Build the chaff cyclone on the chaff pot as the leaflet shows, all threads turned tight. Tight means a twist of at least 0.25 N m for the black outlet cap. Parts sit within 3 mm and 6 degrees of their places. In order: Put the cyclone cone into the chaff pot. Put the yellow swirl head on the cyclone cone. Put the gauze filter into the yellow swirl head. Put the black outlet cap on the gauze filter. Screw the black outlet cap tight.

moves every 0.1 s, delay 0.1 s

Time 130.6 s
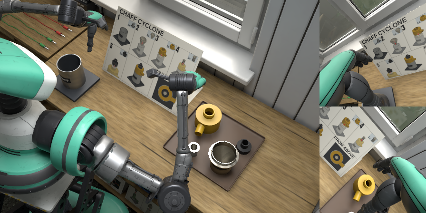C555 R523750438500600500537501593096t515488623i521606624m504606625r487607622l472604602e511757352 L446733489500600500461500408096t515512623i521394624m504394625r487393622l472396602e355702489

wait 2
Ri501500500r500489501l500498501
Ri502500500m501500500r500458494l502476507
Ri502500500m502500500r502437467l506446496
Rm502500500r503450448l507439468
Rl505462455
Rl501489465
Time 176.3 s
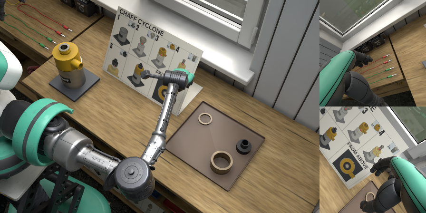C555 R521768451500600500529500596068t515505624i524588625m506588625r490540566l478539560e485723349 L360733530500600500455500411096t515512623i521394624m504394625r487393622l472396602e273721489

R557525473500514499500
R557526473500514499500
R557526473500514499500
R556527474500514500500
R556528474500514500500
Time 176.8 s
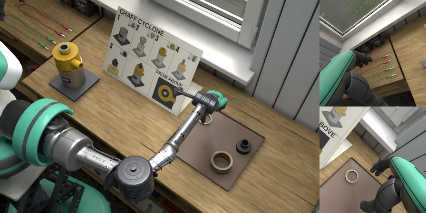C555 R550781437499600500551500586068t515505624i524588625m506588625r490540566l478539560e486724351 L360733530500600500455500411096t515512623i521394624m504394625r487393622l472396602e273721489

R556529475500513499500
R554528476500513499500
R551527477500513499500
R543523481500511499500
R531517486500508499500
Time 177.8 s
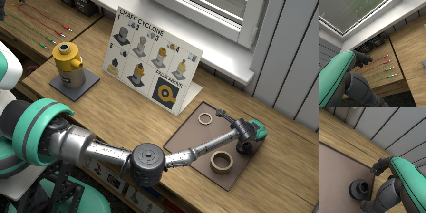C555 R581797423500600500572501570068t515505624i524588625m506588625r490540566l478539560e492734366 L360733530500600500455500411096t515512623i521394624m504394625r487393622l472396602e273721489

R500500500
hold
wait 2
R500509501
R500520502
R499528502
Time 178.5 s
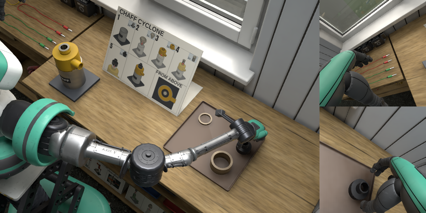C555 R581799423500600500572500570068t515505624i524588625m506588625r490540566l478539560e493736366 L360733530500600500455500411096t515512623i521394624m504394625r487393622l472396602e273721489

R500527501
R500523500
R500517500
R499510500
hold
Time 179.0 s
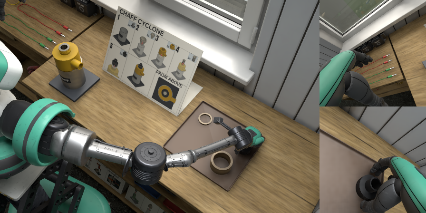C555 R581811423500600500572500570068t515505624i524588625m506588625r490540566l478539560e493739369 L360733530500600500455500411096t515512623i521394624m504394625r487393622l472396602e273721489

hold
hold
Rt500507500i500494500m500494500
Rt500513500i500488500m500489500
Rt500513500i500487500m500488500
Rt500505500i500498500m500498499
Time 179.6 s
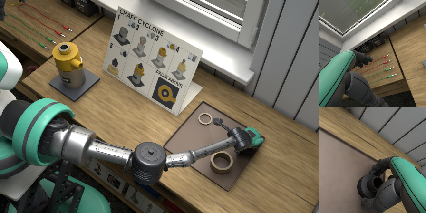C555 R581811423500600500572500570051t515514624i524579625m506580626r490540566l478539560e493739369 L360733530500600500455500411096t515512623i521394624m504394625r487393622l472396602e273721489

Rt501516498i499495499m500494498r500501498l501501498
Rt502531493i499488498m500487496r500500497
Rt503537489i498482497m499482495r500500497l501500497
Rt503535490r500500497l500500497
R500493500t504537489i498479496m500479494r500500497
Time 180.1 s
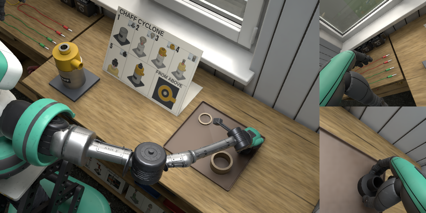C555 R581811423500600500572500570047t515517624i524579625m505580625r490540563l479539556e493739369 L360733530500600500455500411096t515512623i521394624m504394625r487393622l472396602e273721489

R500482500i498478496r500500497l500500498
R499466500t503536489i498480496r500500497l501501498
R496450501500498500500t503533491i498482497m500482496l501501498
R486444506500493500500t502530492i498485497m500484496r500501497l500501498
R470449513500485500500t502527494i498486498m500486497l500500498
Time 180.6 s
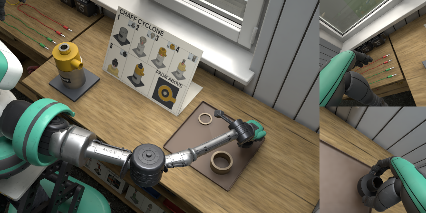C555 R579793424501600500569500572048t515516624i524578625m506579625r490540558l479541553e492733363 L360733530500600500455500411096t515512623i521394624m504394625r487393622l472396602e273721489

R454461521500477500500t502525495i498487498m500487497l500501498
R445471526500472500500t502524495r500501499
R440478529500470501500t502523495i499488498m500488497l500501499e493491484
R438481529500470501500r499501499e495496489
R438482529500469501500t502527494i498486498m500486497r499501499
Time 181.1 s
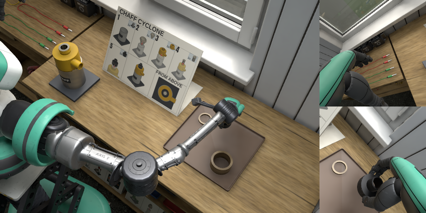C555 R552778437501600500531500595048t515516624i524578625m506579625r490542556l478542551e488726354 L360733530500600500455500411096t515512623i521394624m504394625r487393622l472396602e273721489

R438482529500469501500t502530493i498484498m500484496r499502499
R438481529500469501500t502531492i498484497
R438481529500469501500r500501500
R439481529500469501500
R438481530500469501500
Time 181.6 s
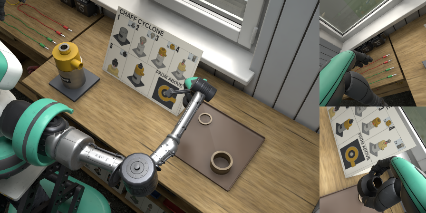C555 R522769451501600500478500598048t515516624i524578625m506579625r490543556l478542551e489727355 L360733530500600500455500411096t515512623i521394624m504394625r487393622l472396602e273721489

R438481530500469501500t503530492i498485497m500485496
R438481529500469501500
R438481529500470501500t503529493
R438483529500470501500e511510541
R438484530500469501500t503528494i498486498m500486497e509509547
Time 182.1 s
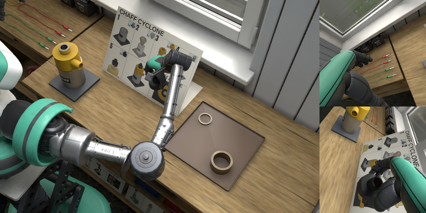C555 R491760465501600500432500573048t515516624i524578625m506579625r490543556l478542551e494732371 L360733530500600500455500411096t515512623i521394624m504394625r487393622l472396602e273721489

R438485530500469500500e507506553
R438488529500469500500t502527494e503506558
R438490529500469500500
R437491529500469501500
R437494529500470501500
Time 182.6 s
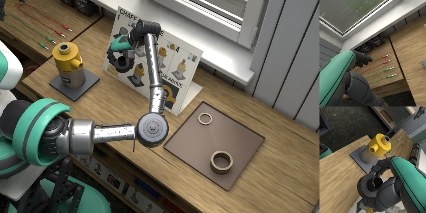C555 R460754480501600500404501527048t515516624i524578625m506579625r490543556l478542551e494735400 L360733530500600500455500411096t515512623i521394624m504394625r487393622l472396602e273721489

R437496529500470500500
R438497529500470500500e472497566
R437500529500469500500e465494564
R437500529500469500500e457493561
R438501528500470500500e451492557
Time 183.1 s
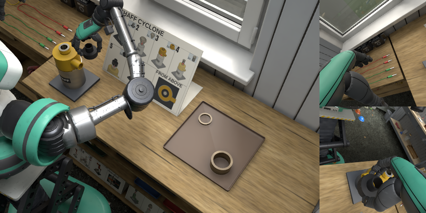C555 R428753495500600500403500474048t515516624i524578625m506579625r490543556l478542551e479734433 L360733530500600500455500411096t515512623i521394624m504394625r487393622l472396602e273721489

R441501527501472501500e447489551
R450501522501476501500e452484539
R463500516501482500500e462481526
R479500509501490500500e477483515
R491500503501496500500e491493505
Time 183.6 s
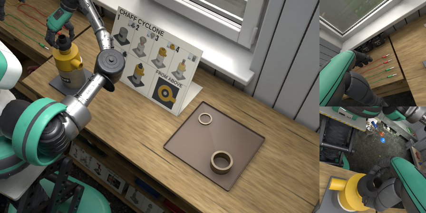C555 R406754505500600500420500441048t515516624i524578625m506579625r490543556l478542551e458726451 L360733530500600500455500411096t515512623i521394624m504394625r487393622l472396602e273721489

R499499500
hold
hold
R501504501
R503509502e502500499
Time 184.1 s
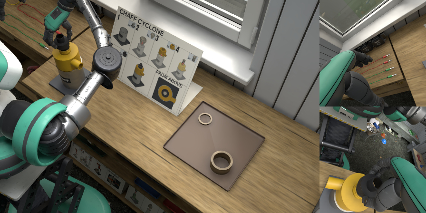C555 R406754505500600501420500440048t515516624i524578625m506579625r490543556l478542551e458726451 L360733530500600500455500411096t515512623i521394624m504394625r487393622l472396602e273721489

R503511501e503498499
R502510500500500500500e503498499
R500510500e502501499
R499510500
R499509500
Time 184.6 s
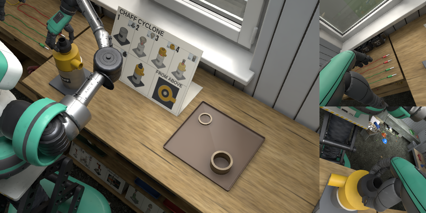C555 R407759506500600500420500440048t515516624i524578625m506579625r490543556l478542551e459726451 L360733530500600500455500411096t515512623i521394624m504394625r487393622l472396602e273721489

R500508500
R500506500
hold
hold
R500506500500522500500t501528494
R501506500500544499500e537505476
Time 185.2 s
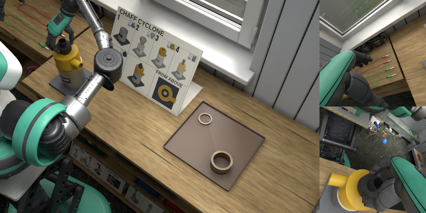C555 R407760506500600501419500441048t515515624i524578625m506579625r490543556l478542551e461727449 L360733529500600500455500411096t515512623i521394624m504394625r487393622l472396602e273721489

R501505500500557500500e545503466
R501505501500558500500e541498463
R501506501500558501500t503529493e535493464
R501506501500557501500e527486468
R502505501500556501500e519479473
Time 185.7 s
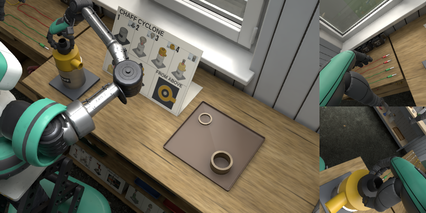C555 R406761505501600501405500532048t514516624i524578625m506579625r490543556l478542551e480724432 L360733529500600500455500411096t515512623i521394624m504394625r487393622l472396602e273721489

R501505501500554500500t503531492i498485497m500485496
R501505501500553500500
R501505501500553500500
R501505501500554501500
R501505501500556500500e478476518
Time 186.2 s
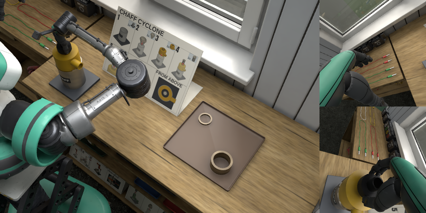C555 R406761505500600500469500595048t515516624i524578625m506579625r490543556l478542551e480712429 L360733529500600500455500411096t515512623i521394624m504394625r487393622l472396602e273721489

R500505500500557500500e470479526
R500505500500558500500e462482531
R500505500499558500500e458486532
R500505500499558500500e455492532
R500505500499558499500e453492528
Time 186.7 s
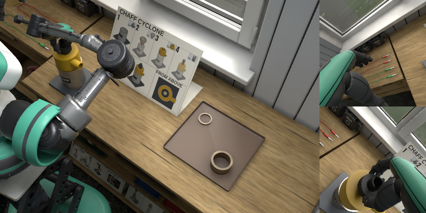C555 R406761506499600500562501579048t515516624i524578625m506579625r490543556l478542551e462704443 L360733529500600500455500411096t515512623i521394624m504394625r487393622l472396602e273721489

R499505499499557499500e448484522
R499505499499544499500e459483512
R499505499499523500500t503530493i498485498m500486497
hold
hold
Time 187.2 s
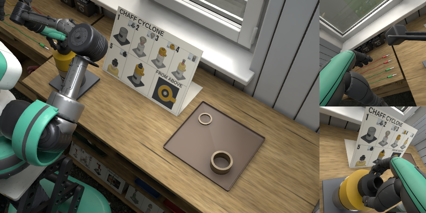C555 R407761506500600500598500521048t515516624i524579625m506579625r490543556l478542551e447698448 L360733529500600500455500411096t515512623i521394624m504394625r487393622l472396602e273721489

hold
R498502498t502521496i498489499m500489498
R498499498t500506500i499497500m500497500e497494498
R498499498t500499500i500501500m500501500
R498499499500496500500t500499500
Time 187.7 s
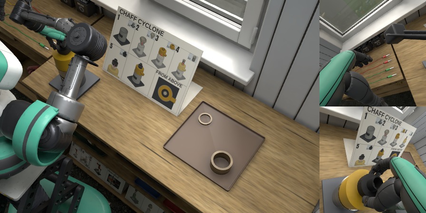C555 R406760505500600500598500521050t515514624i524580625m506580625r490543556l478542551e446697448 L360733530500600500455500411096t515512623i521394624m504394625r487393622l472396602e273721489

R498499499500479500500t500499500i500502500m500502500e511491490
R500499500500460500500t500498500i500502500m500501500
R501499499500449500500t500493500i500505500m500505500r500499502l500499501
R501499500501447500500i500505500m500506500r500498503l500498504
R501500500501447500500t500496500i499503500m500504500r500497504l500499503
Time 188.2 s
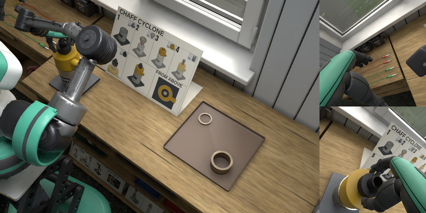C555 R406760505500600499566500575062t515509624i524586625m506586625r490542558l478541552e459695440 L360733530500600500455500411096t515512623i521394624m504394625r487393622l472396602e273721489

R501500500500446500500i499499500m501500500r500499506l501499505
R501500500500446500500m500498500r500500504e540518473
R501499501500447500500m500498500r500500502l500500503
R501499500500448500500r500500502l500500502
R501500500500448501500r500500502
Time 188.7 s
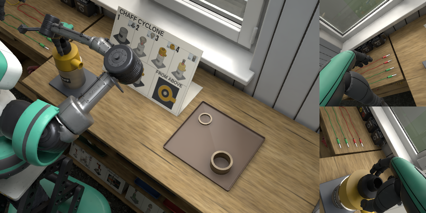C555 R406760505502600499479501598063t515508624i523585625m506586625r490541563l478540558e477705428 L360733530500600500455500411096t515512623i521394624m504394625r487393622l472396602e273720489

R502500501500450501500r500500502e515529495
R501500501500451501500r500500502l501500501
R501501501500450501500e499530513
R500500501499447501500
R500500500499446501500
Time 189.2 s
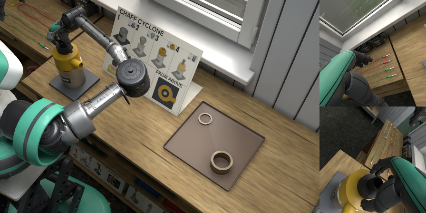C555 R406760505501600500411501546063t515508624i523585625m506586625r490541566l479540559e480719431 L360733530500600500455500411096t515512623i521394624m504394625r487393622l472396602e273721489

R499500499499446501500e475518531
R499500500500446500500
R499500500500446500500
R499501499499446499500e456497534
R500500499499446499500
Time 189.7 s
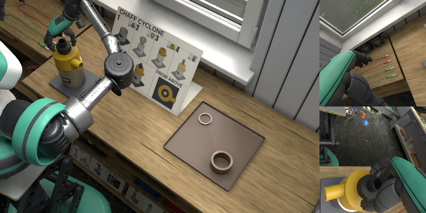C555 R406761505499600501411500455063t515508624i523585625m506586625r490541566l479540559e464725447 L360733530500600500455500411096t515512623i521394624m504394625r487393622l472396602e273721489

R499499499499461499500
R499500499499481499500
hold
hold
hold
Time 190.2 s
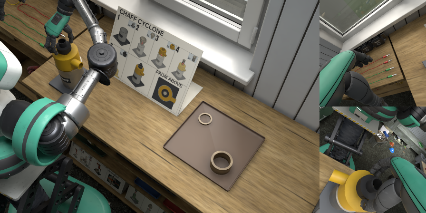C555 R406760505500600500432500427063t515508624i523585625m506586625r490541566l479540559e455723452 L360733530500600500455500411096t515512623i521394624m504394625r487393622l472396602e273721489

Rt500504500i500496500m500496500
R500500500500500500500t500505500i500495500m500495500
Rt500505500i500495500m500495500
Rt499500500i500495500m500495500
Rt500501500i500499500m500499500
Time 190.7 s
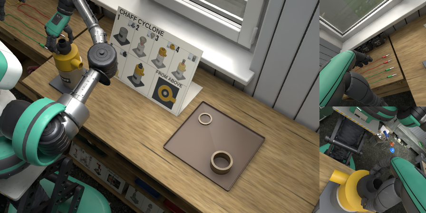C555 R406761505500600500432500427054t515511624i523579625m506580626r490541566l479540559e455723452 L360733530500600500455500411096t515512623i521394624m504394625r487393622l472396602e273721489

Rt500512499i500496500m500495499r500500499l500500499
Rt502527496i499489499m500490497r500500497l500500497
Rt503539490i499483497m500483495
R500501499t502536491r500500497
R500505499i499481496m499482495r500500497l501501498
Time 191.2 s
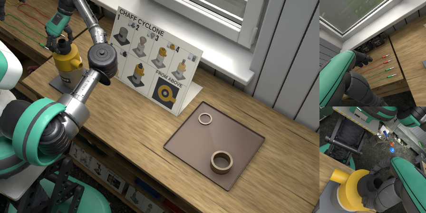C555 R406761505500600500432500427048t516514624i524577625m507578625r490540563l479540557e455724452 L360733530500600500455500411096t515512623i521394624m504394625r487393622l472396602e273721489

R501508499500506500500t502531493i498483497m499484496l501501498e508501496
R501508500500525500500t502527494i498487498m500487497r500500497l500501498e524502487
R501508501500543500500t502522496i499490498m500490498l500500498e538503478
R502508501499552500500t502518498i499492499m500493499r500501497l500500498e544503470
R502507501499554500500t502516498i499494499m500494499l500501498e542500466
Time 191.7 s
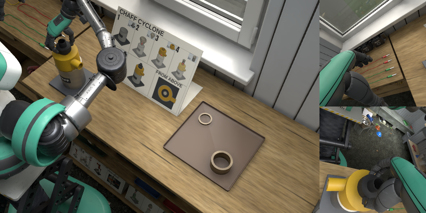C555 R406761505501600501406501467049t514513624i524577625m506578625r490541559l479541553e467723445 L360733529500600500455500411096t515512623i521394624m504394625r487393622l472396602e273721489

R502507502500555501500t503515498m500493499r500501498l500501498e538495464
R502507502500555501500t503517498i499492499m499491499r500501498e532487464
R502507501500555501500t502522497i499489499m499489498
R502507501500554500500t502525496i499487499m499487498r499501499
R502507501500552500500i499487498m500487497
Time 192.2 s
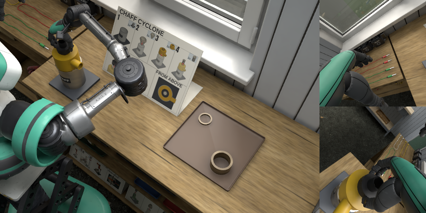C555 R406761505501600500418500557048t516514624i524578625m506578625r490542556l478542551e481715429 L360733529500600500455500411096t515512623i521394624m504394625r487393622l472396602e273721489

R502507501500551501500t501524496
R502507501500550501500t501523496m500488497e490466495
R502507501500550500500t501522497i498488499m499489498
R502507501499551500500i498489499
R502507501500553500500
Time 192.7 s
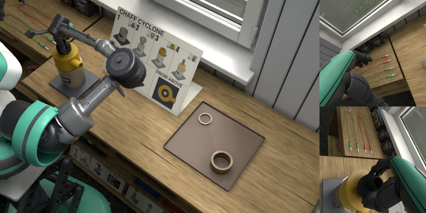C555 R406761505500600500490500599049t515514624i524577625m506577625r490542556l478542551e475699428 L360733529500600500455500411096t515512623i521394624m504394625r487393622l472396602e273721489

R502507500500555500500m500490498e464479524
R502507500500555500500e458482527
R502507500499555500500e456488528
R501507499499555500500e456496528
R501507499499555500500e457502527
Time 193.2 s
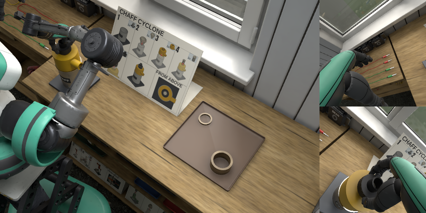C555 R407761506499600500574500567049t515513624i524577625m506577625r490542556l478542551e456692440 L360733529500600500455500411096t515512623i521394624m504394625r487393622l472396602e273721489

R501507498499553499500t502521496i499490498m500491498e460507525
R501507498498537499500e473506516
R500507498499517499500e487506509
R500506499499504500500t502523496m499490498e497505504
Re499503502
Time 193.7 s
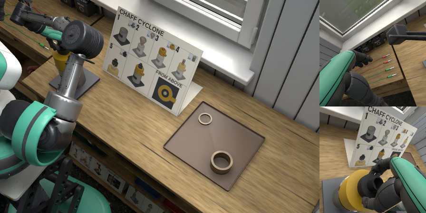C555 R407761506500600501598500521049t515514624i524577625m506578625r490542556l478542551e445694446 L360733529500600500455500411096t515512623i521394624m504394625r487393622l472396602e273721489

Rt502524496i498488498
hold
R500505499t501514498i499493499m500493499
R500500498t500502500i500499500m500499500
R499497498t500499500i501501500m500501500
Rt500499500i500501500m500501500
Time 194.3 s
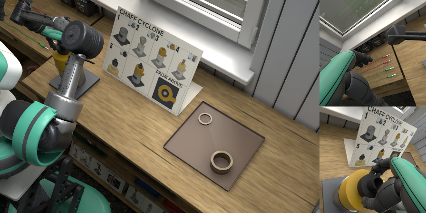C555 R407761505500600500598500521051t516513624i524578625m506578625r490542556l478542551e445693446 L360733530500600500455500411096t515512623i521394624m504394625r487393622l472396602e273721489

R499498499500493500500t500498500i500501500m500502500
R500498500500474500500t500498500i500502500m500502500
R501498500501456500500t500496500i500505500m500505500r500499502l500499501e532494481
R501499500501447500500t499497500i500506500r500499504l501497503
R501500500500446500500i500504500l501498505e543502474
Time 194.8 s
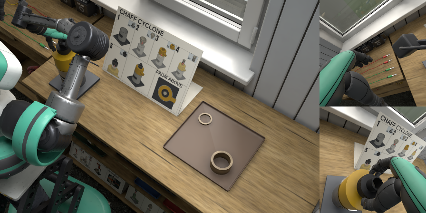C555 R406761505500600500581500558059t516509624i524583625m506583625r490542557l478541552e455692440 L360733530500600500455500411096t515512623i521394624m504394625r487393622l472396602e273721489

R501500500500446500500i500501500r500499506
R501500500500446500500l500500502e542514473
R501500500501446500500r500499505l500500502
R501500500501447500500r500500502
R501500500500449500500r500500502l500500502e528525483
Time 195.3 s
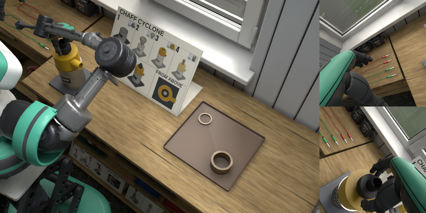C555 R406761505501600500501500600062t515508624i524586625m506585625r490540565l478539557e475700428 L360733530500600500455500411096t515512623i521394624m504394625r487393622l472396602e273721489

R501500500500450500500
R501500501500451501500l501500502
R501500501500451501500e509542508
R501500501499449501500
R500501500499447501500
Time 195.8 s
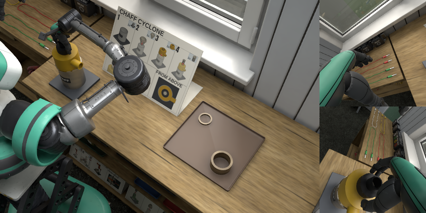C555 R407760505501600500424501565062t515508624i524586625m506585625r490540566l479539560e481716429 L360733530500600500455500411096t515512623i521394624m504394625r487393622l472396602e273721489

R500500500499446501500
R499500499500446500500
R499500499500446500500e467509534
R499501499499446500500
R499500500499446500500e455494534
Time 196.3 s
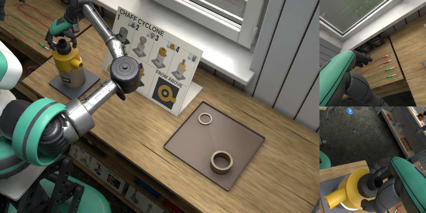C555 R407761505500600501402500478062t515508624i524586625m506585625r490540566l479539560e468725444 L360733530500600500455500411096t515512623i521394624m504394625r487393622l472396602e273720489

R499500500499448499500
R499499500500465499500
R499500499499484499500
hold
R501500499
